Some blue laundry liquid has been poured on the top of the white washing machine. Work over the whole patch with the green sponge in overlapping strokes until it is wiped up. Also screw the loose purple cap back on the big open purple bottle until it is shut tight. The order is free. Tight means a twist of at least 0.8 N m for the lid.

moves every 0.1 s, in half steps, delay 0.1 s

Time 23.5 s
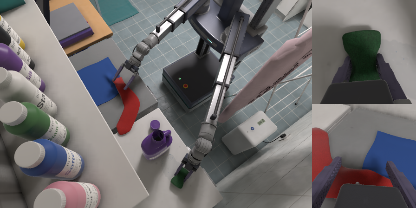C567 R449757391443547432423500564080e501728453 L534776266462577449420500560041e567728321

L460498547500536502500
L462498547502536502500
L465498545502534502500
L469498542500532500500
L473498540500528500500
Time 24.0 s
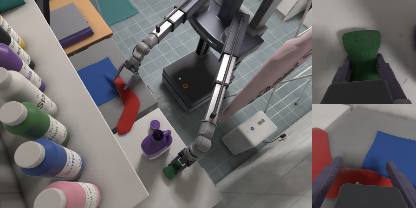C567 R449757391443547432423500564080e501728453 L526776276449577462440500580041e567728323

L475496538500524500500
L478494533500520502500
L481490529499516506500
L488474518494510515500
L493454507489506526500
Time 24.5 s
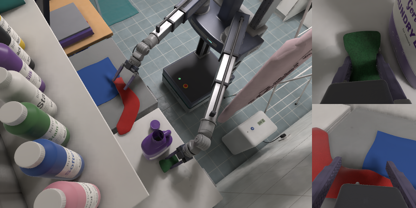C567 R449757391443547432423500564080e501728453 L521776283442576470454500589041e566728325

L500444498486500530500
L503448494487498526500
L503466496492498517500
L502482498
hold
